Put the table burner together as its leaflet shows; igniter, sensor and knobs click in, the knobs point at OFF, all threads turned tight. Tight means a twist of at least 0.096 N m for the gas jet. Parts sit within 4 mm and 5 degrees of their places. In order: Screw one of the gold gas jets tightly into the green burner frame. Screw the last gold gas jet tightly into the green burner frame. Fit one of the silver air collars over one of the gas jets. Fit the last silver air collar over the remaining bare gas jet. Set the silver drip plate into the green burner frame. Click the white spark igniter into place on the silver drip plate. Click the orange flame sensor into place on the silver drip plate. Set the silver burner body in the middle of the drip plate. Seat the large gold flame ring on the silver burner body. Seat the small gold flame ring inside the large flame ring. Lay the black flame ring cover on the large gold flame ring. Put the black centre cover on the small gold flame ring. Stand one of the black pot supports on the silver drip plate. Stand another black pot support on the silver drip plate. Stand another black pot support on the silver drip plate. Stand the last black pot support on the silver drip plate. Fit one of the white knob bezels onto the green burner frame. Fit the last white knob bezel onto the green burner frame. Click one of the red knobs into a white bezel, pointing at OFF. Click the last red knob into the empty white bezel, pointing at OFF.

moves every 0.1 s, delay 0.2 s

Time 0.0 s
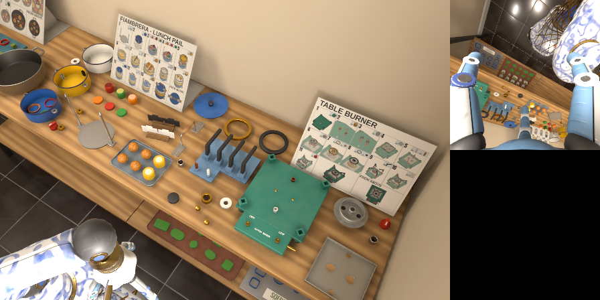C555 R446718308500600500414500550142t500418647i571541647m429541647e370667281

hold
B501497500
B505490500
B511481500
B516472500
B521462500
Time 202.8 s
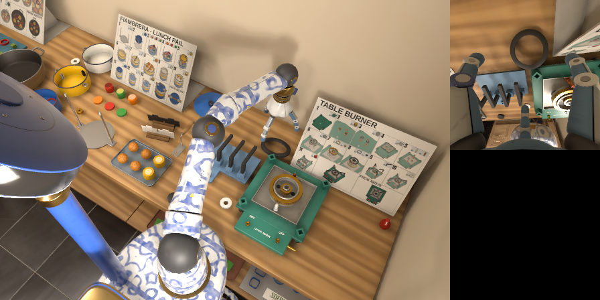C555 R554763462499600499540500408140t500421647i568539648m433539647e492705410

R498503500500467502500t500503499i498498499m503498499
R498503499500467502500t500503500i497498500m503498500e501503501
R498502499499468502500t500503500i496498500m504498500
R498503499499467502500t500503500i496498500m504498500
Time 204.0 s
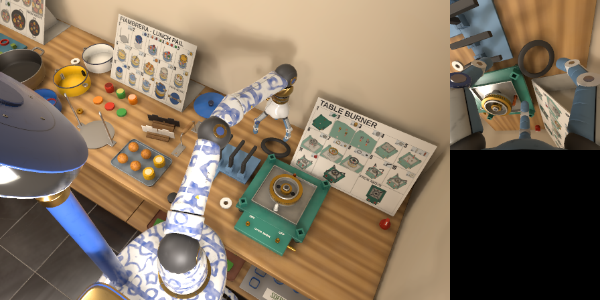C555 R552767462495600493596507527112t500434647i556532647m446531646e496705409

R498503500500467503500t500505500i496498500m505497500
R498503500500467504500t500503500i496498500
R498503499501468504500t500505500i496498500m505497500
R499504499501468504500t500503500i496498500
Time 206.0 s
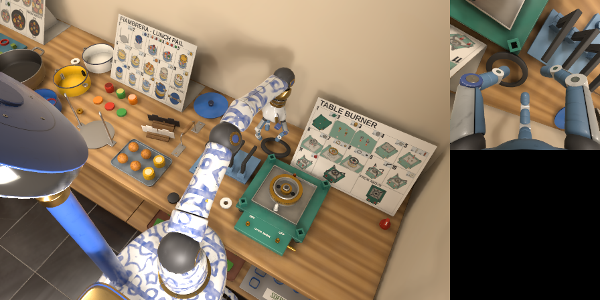C555 R548775461489598482411498545058t500463647i532519647m468518647e504710408

R498505500503468507500t500505500i495498500m504498500e502506502
R499505500503468508500t500505500i495498500m504498500
R499506499503468507500t500505500i495498500m504498500
R499513499502473506500i496498500m504498500
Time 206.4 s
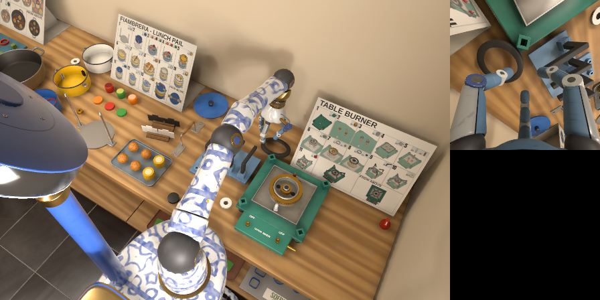C555 R547777460487597480401487500046t500470647i527516647m473516646e505712408

R498518500502479505500t500506498i492495497m508495497
R500522500501488503500t500501500i499499500m501499500
R500521500m500500501
R500515500
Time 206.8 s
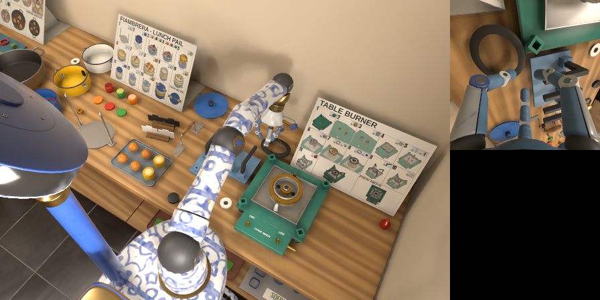C555 R547783460486597478409479465033t500476646i521512645m479512645e506715409

R500507500
R500502500
hold
hold
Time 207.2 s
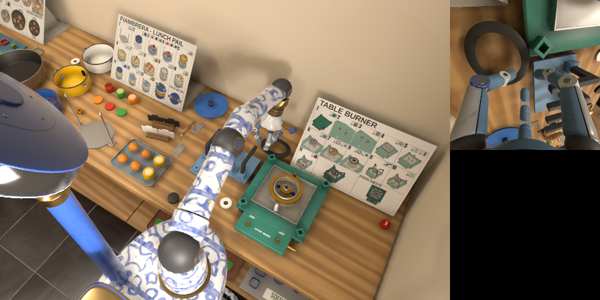C555 R547788460486597478409479464036t500474646i522513647m477513647e506718409

R500500500
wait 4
R499500500
hold
hold
hold
R500505500499500501500
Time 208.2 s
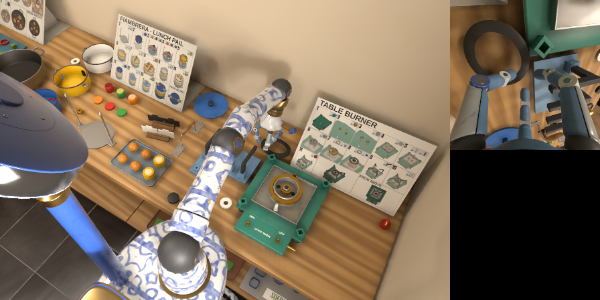C555 R546788460486597478409479464036t500474646i523513647m477513647e506718409

R499510500498500502500
R499513499
R498512498499499501500
R497510497
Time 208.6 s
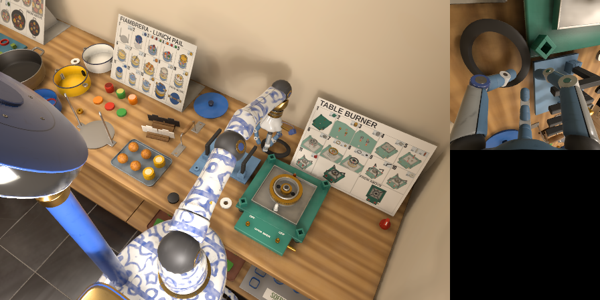C555 R546791460485596476410477464036t500474646i523513647m477513647e507721409

R498509497
R499505498
hold
R500500500
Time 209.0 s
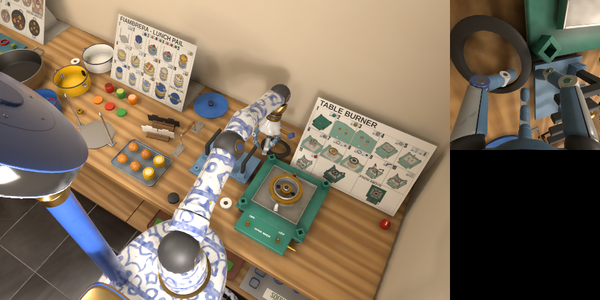C555 R545795459485596475410476464036t500474646i523513647m477513647e506722410

Rt500502500i498499500m503498500
Rt500505500i496497500m505497500
Rm505497500
Rt500505500i496497500m505497499
Rt500505500i496498500m505497499
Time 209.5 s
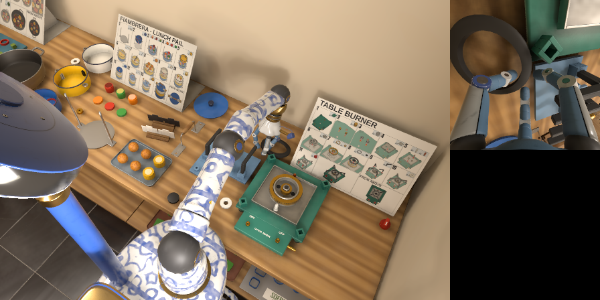C555 R545795459485596475410476463030t500477646i520512647m480511647e506722410

Rt500505500i495498500m505497500
Rt500499500i495498500m504498500
Rt500499500i495497500m504498500
Ri495497500m505497500
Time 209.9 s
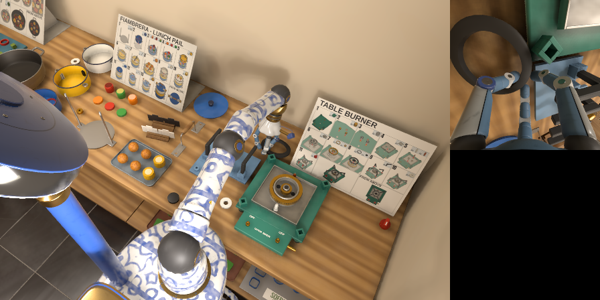C555 R545795459485596476410476463019t500482647i516509647m486508647e506722410

Ri495497500
Ri497498500m500500499
Rt500512494i487492491m513492491
Rt500523487i475485479m526485479
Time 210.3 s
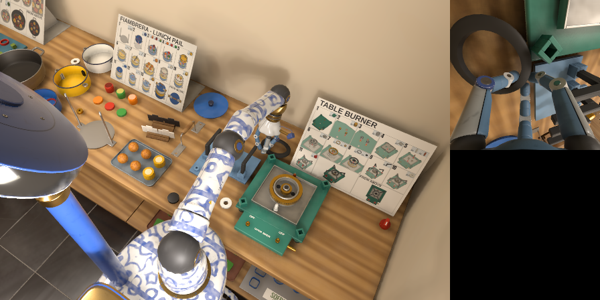C555 R545795459485596475410476463015t500480647i511507647m489507647e506722410

Rt500531481i468480469m533480470
Ri473481475m528481474
Rt500530481i479481479m524480476
hold
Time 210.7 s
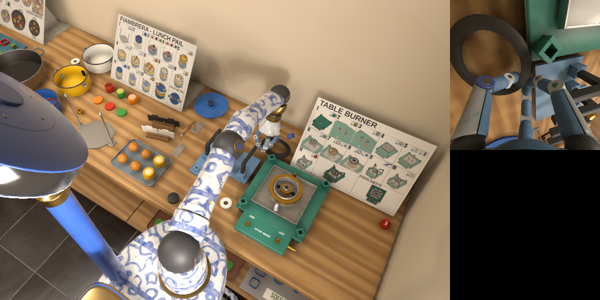C555 R545795459485596476410476464005t500483646i502506642m496506643e506722410

Ri480480480m523479477
hold
R500499500
R500495500i481479480m522478476
R500489500501500500500
R500484500505500497500
R499481499509500495500i483480481m522479477
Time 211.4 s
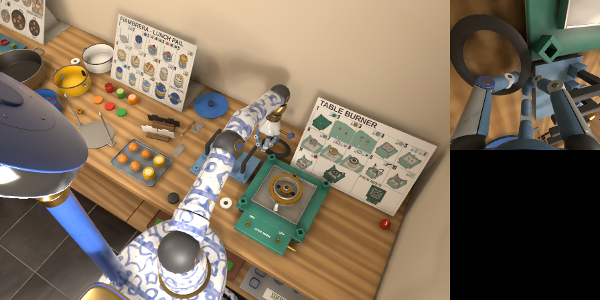C555 R545795459485596476410476463004t500482646i502505642m496505643e506722410

R498478499512500493500
R498477499513500492500t500532479i484482484m520481479e467452492
R498479498512500492500t500534478i485483486m519482481
R499483498510501493500
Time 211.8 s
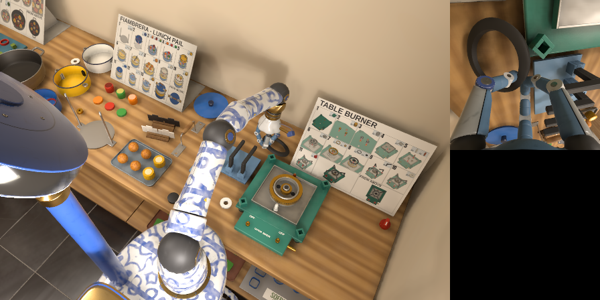C555 R545788459490599486409486461003t500479648i502502641m496502642e498706409

R500489499
R500495500502500498500t500534477i487483487
R500498500m518482482
R500498500500500498500
